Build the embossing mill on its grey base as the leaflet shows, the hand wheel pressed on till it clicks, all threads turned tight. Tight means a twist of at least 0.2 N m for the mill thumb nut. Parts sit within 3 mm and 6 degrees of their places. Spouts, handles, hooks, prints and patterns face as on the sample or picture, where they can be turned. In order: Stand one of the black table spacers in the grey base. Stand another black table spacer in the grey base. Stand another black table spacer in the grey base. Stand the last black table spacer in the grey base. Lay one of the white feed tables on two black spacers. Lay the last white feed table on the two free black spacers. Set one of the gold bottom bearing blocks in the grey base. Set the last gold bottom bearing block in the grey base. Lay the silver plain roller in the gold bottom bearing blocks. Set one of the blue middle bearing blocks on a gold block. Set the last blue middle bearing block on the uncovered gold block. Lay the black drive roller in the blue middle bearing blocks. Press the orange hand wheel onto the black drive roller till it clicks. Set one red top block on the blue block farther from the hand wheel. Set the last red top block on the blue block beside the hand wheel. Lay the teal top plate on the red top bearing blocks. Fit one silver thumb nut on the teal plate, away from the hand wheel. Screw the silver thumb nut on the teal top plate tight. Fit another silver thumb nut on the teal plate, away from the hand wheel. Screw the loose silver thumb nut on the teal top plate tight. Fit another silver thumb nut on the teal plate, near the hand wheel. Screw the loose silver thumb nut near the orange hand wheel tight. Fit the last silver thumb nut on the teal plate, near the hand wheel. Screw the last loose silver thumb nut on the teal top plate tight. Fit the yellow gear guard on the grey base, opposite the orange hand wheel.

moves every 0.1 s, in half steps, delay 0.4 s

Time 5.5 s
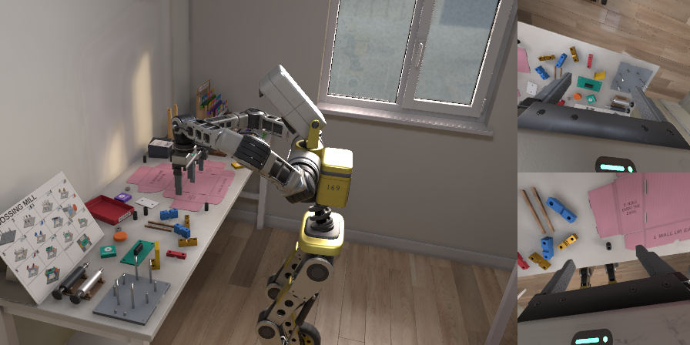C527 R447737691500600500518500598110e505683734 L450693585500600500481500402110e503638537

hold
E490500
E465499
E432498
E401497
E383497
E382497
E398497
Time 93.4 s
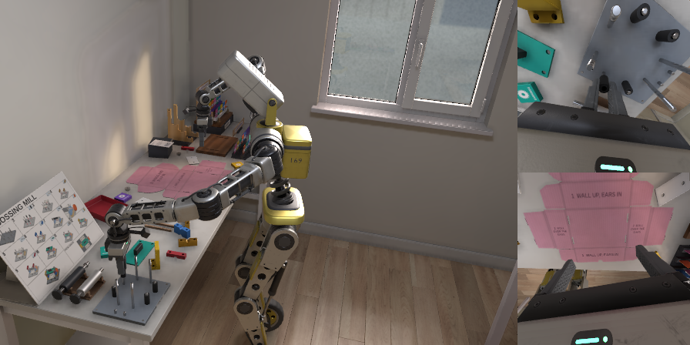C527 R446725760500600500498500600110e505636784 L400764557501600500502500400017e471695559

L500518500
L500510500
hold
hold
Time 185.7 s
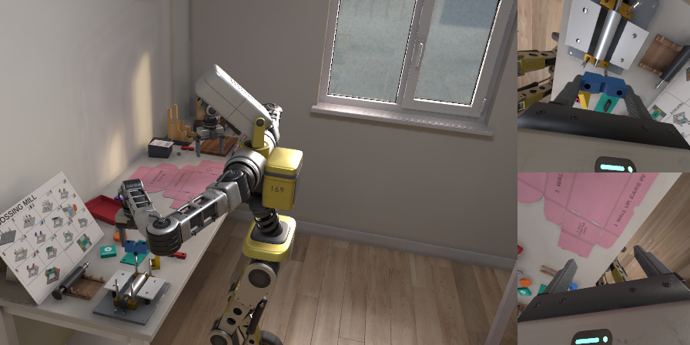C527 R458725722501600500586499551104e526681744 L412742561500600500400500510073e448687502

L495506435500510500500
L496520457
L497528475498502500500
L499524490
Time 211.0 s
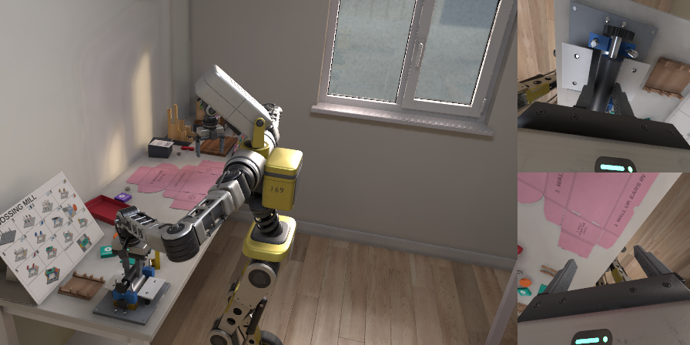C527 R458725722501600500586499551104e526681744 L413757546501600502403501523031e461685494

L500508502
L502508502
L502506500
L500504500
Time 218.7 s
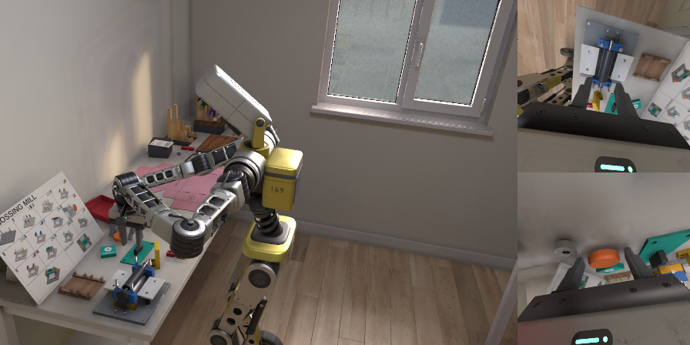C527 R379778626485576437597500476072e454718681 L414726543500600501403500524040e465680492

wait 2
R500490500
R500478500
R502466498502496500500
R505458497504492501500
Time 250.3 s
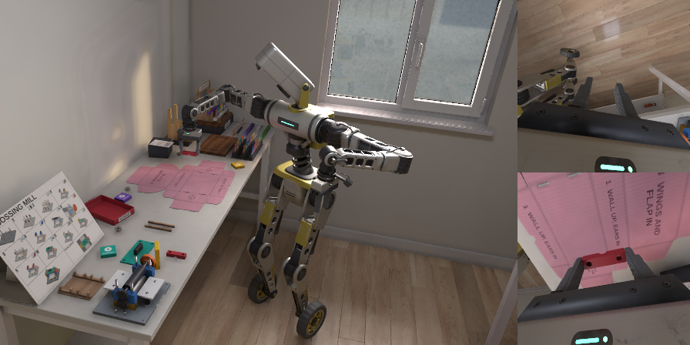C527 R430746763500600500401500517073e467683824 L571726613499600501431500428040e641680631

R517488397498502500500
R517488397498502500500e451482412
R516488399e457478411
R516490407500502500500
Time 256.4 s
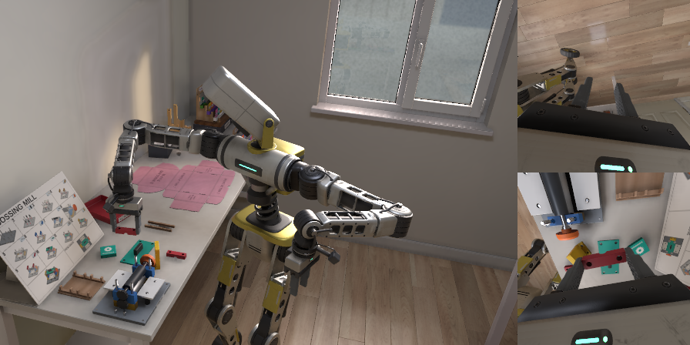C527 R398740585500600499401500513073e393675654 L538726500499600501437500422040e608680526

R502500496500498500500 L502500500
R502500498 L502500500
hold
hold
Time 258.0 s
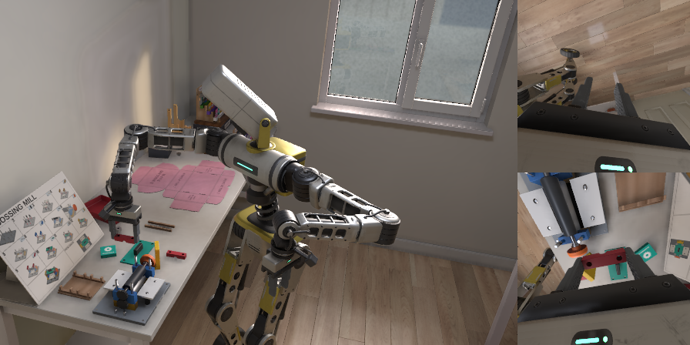C527 R401742567501600500402501522073e397676639 L527726499499600501430500429040e597680517

R521506412
R520514422
R514514437
R508516455
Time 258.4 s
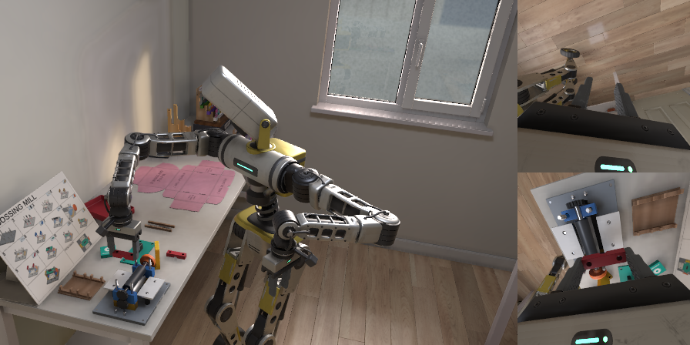C527 R406743546500600500403500523073e404676618 L527725499499600501430500429040e597680517

R502514474
R501512490
R500508498
hold
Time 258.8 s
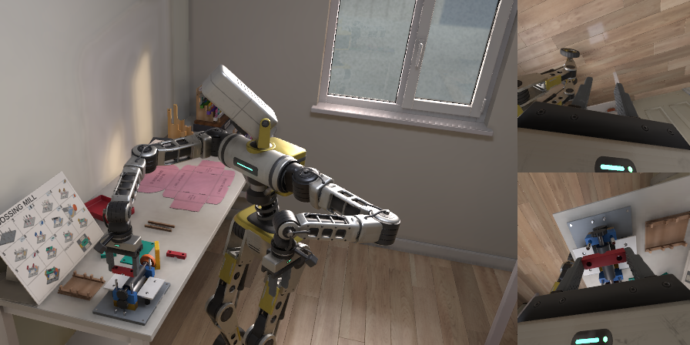C527 R409746532500600500403500524073e414681603 L527726499499600501430500429040e597680517

hold
hold
hold
hold
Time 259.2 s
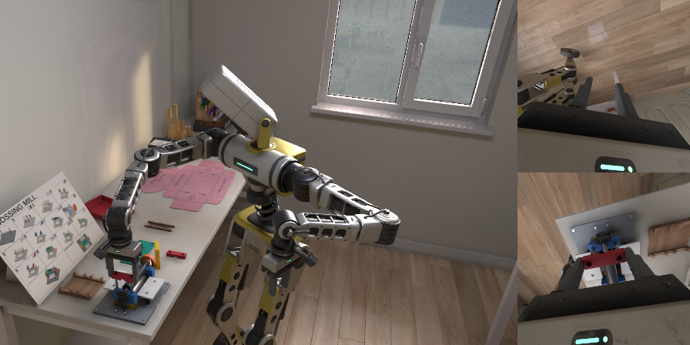C527 R409748531500600500403500524073e415682602 L527726499499600501430500429040e597680517

hold
R498500500
R498504500
R498510500498502500500
R498512500
R498512500
R500510500
R502510500
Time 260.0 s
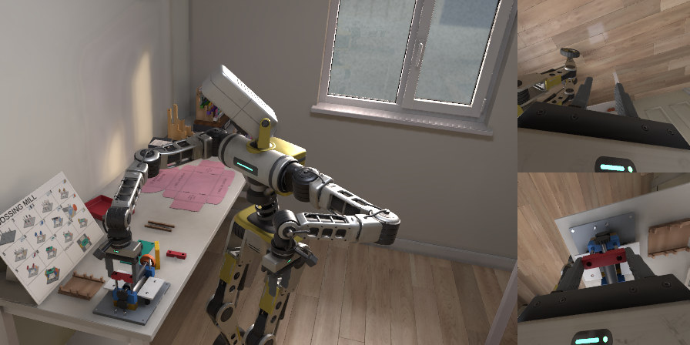C527 R409749531500600499403500524073e415683602 L527726499499600501430500429040e597680517

R500512500
R500512500
R500510500
R500510500
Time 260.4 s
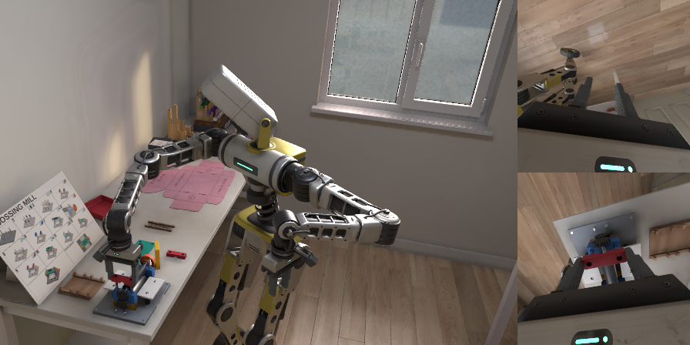C527 R409751531500600499403500525073e415684602 L527726499499600501430500429040e597680517

R500510500
R500510500
R500512500
R500512500
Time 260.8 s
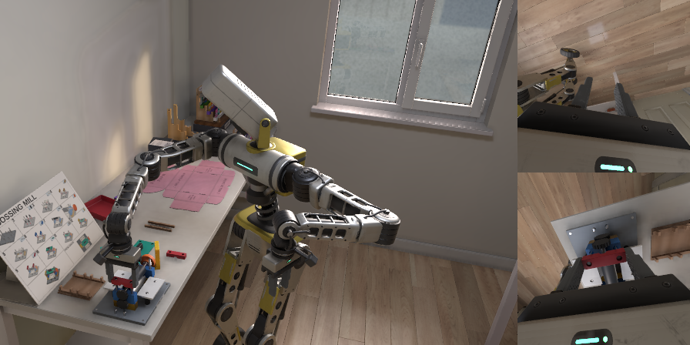C527 R409754531500600499403500525073e415685602 L527726499499600501430500429040e597680517

R500510500
R500510500
R500510500
R500510500
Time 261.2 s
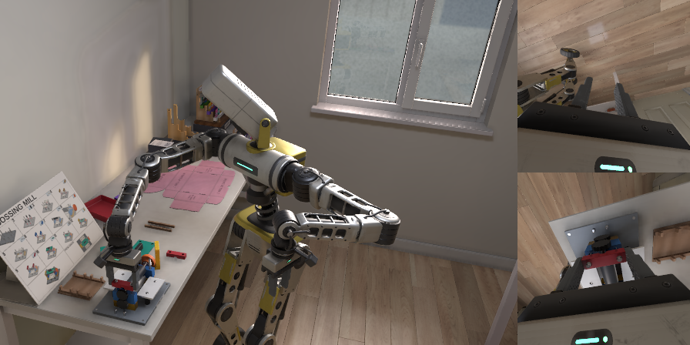C527 R409756531500600499403501525073e416687602 L527726499499600501430500429040e597680517

R500512500
R500512500
hold
hold
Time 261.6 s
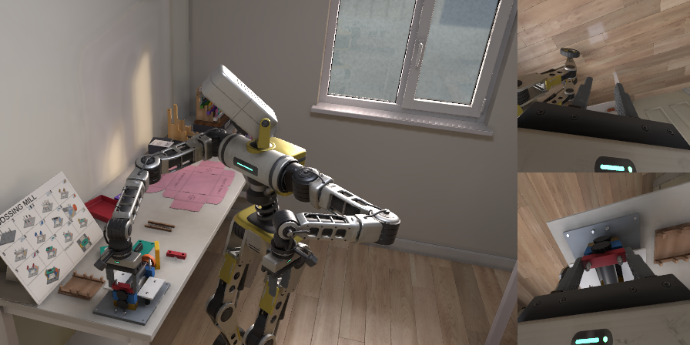C527 R409759531500600499403500525073e416688602 L527726499499600501430500429040e597680517

R498502500500500500510
R498502500500500500509
R500502500
hold
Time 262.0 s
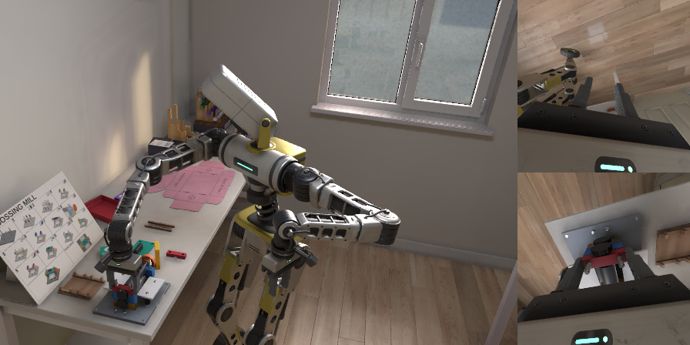C527 R409760531500600499403500525073e417689601 L527726499499600501430500429040e597680517

hold
hold
R500490500
R500476500
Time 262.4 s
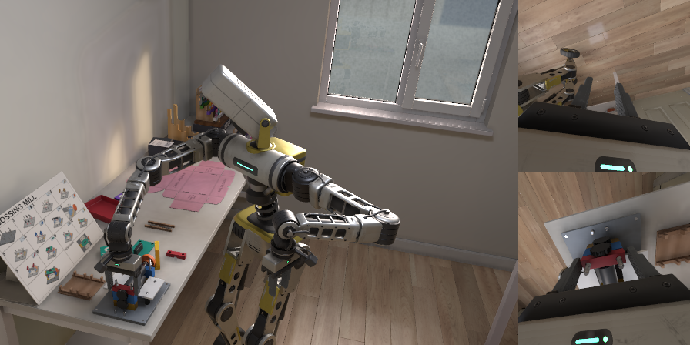C527 R409760531500600499403500525082e417689601 L527726499499600501430500429040e597680517

R500458500
R500444502500498500500
R503438508500490500500e485460515
R508442517500478500500e480460520
R511460529502462500500e477472528
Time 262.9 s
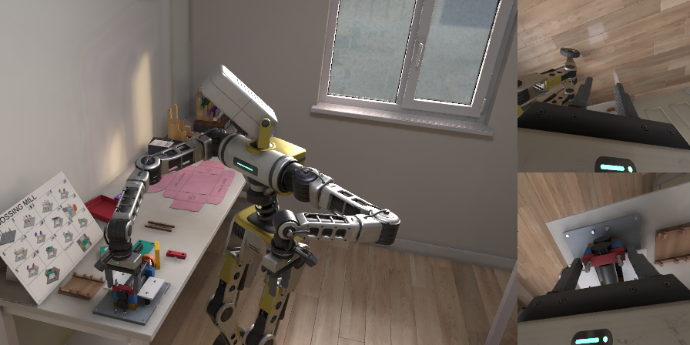C527 R409757531500600499403500525082e416687602 L527726499499600501430500429040e597680517

R516480540502450500508e472484540
R519496548500440500500e467494549
R523504554500432500500e469494547
R523508556500430500500
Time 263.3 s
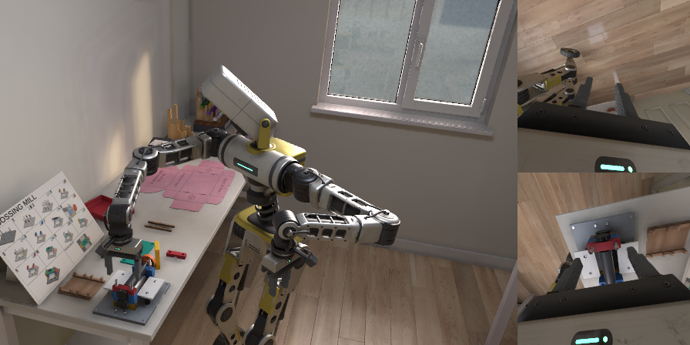C527 R410744533500600499401500512082e411679607 L527725499499600501430500429040e597680517

R523508556502430500500
R523506556502428500500
R523508556502428498500
R523508556500430498500e484494541
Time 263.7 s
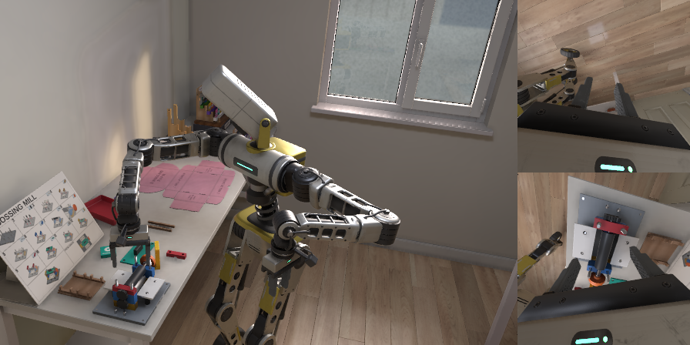C527 R415743544500600499406499465090e404678617 L527726499499600501430500429040e597681517

R523506554500430500500e486494539
R523506554500430500500e488498537
R523508556502430500500
R523508556500430500500
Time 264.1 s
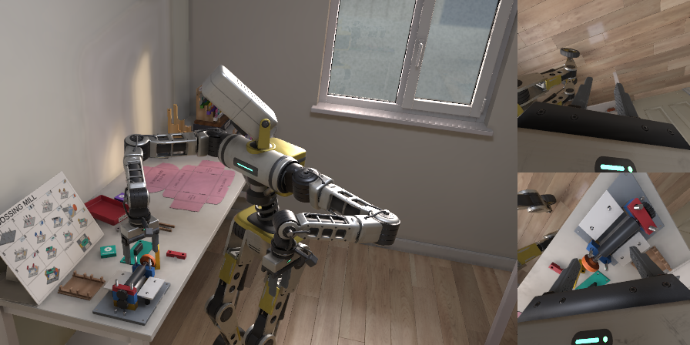C527 R419745555500600499433500426090e401678625 L527726499499600501430500429040e597681517

R523508556500430500500
R523508556502430500500
R523506556502430500500
R523506556500428500500
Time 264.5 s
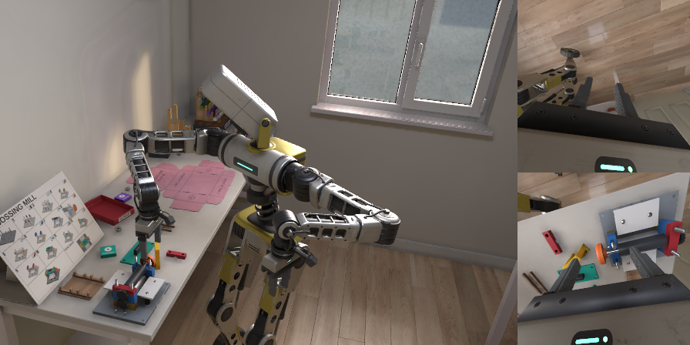C527 R425746569500600499488499401090e397678636 L527726499499600501430500429040e597680517

R523506556500428500500e496494540
R521508554500430500500
R523508554500430500500
R523510554502432500500
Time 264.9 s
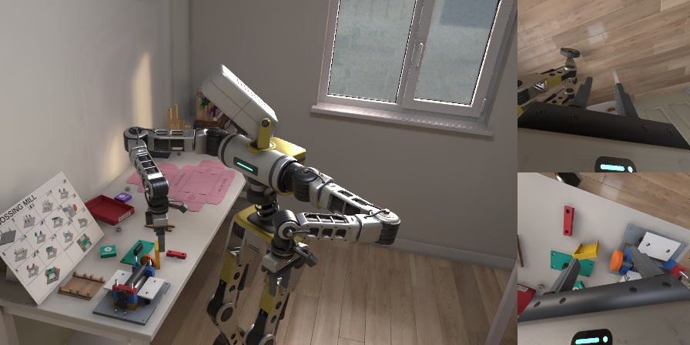C527 R429748580500600500535500406090e396678643 L527726499499600501430500429040e597680517

R521512550502436500500
R516524540500448498500
R511536531500462498500
R506550519500478500500
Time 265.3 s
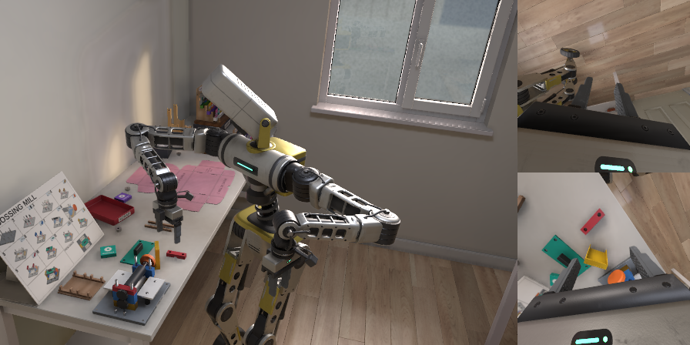C527 R435750594500600500583500444090e396678654 L527726499499600501430500429040e597680517

R503562506500490500500
R502562502500496500500e502524482
R500552500
R500536500
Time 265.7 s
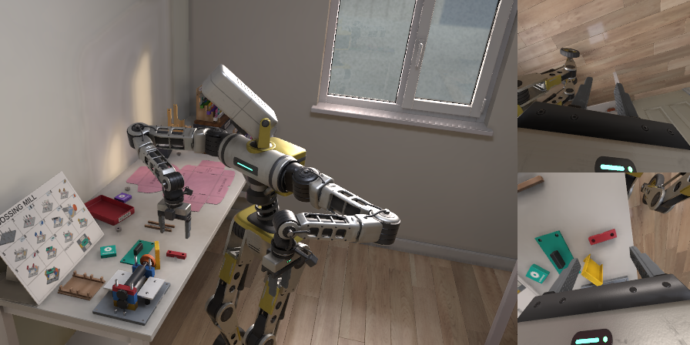C527 R438756603501600500597499476090e396682658 L527726499499600501430500429040e597680517

R500522500
R500512500
hold
hold
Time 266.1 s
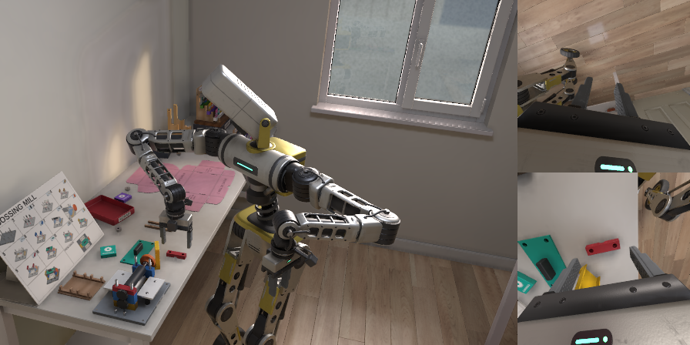C527 R438768603501600500598500479090e396687655 L527726499499600501430500429040e597680517

hold
hold
hold
hold
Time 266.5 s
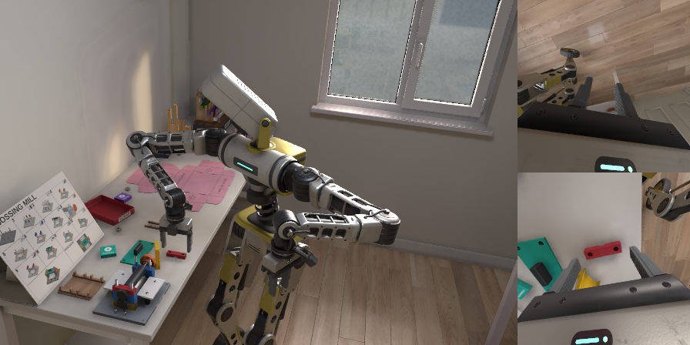C527 R438771603500600500598500479090e396688655 L527726499499600501430500429040e597680517

R500502502
R500508502
R500518502
R500524504
R500526504500500502500
R498526502
R500522500
R500514500
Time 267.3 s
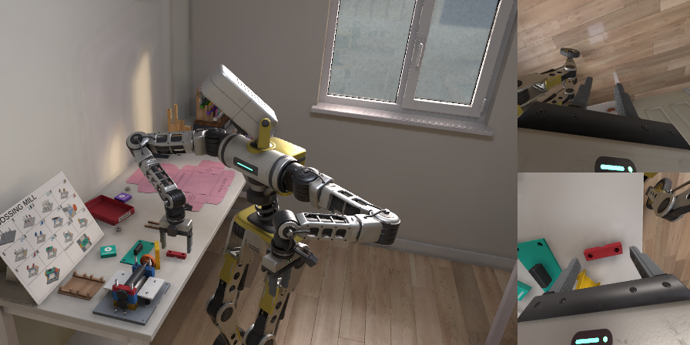C527 R438773603501600500598499479090e396690655 L527726499499600501430500429040e597680517

R500506500
hold
R500500500500500500472
hold
